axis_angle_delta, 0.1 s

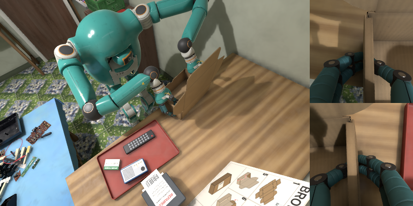R 555 18 845, 50 2 -86, 12 -99 5, 3, tips 0 -21 143, 12 -1 145, -12 -1 145. L 516 274 846, 49 9 -87, 10 -99 -5, 3, tips 0 19 144, 12 -2 144, -12 -1 145. Base. Camera 883 -214 1523, -53 25 -81, 60 78 -16

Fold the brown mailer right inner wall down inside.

right position: 1.6 -0.9 0.0; rotation: 0.00 0.00 -1.00 3.0; gripper: 0.0; thumb: 0.0 1.6 -0.5; index: 0.0 -2.0 -1.1; middle: 0.0 -1.9 -1.1
left position: 3.1 -1.3 0.0; rotation: 0.00 0.00 -1.00 3.5; gripper: 0.0; thumb: 0.0 -1.8 -0.8; index: 0.0 2.1 -1.3; middle: 0.0 1.7 -1.0
base: 0.0 0.0 0.0
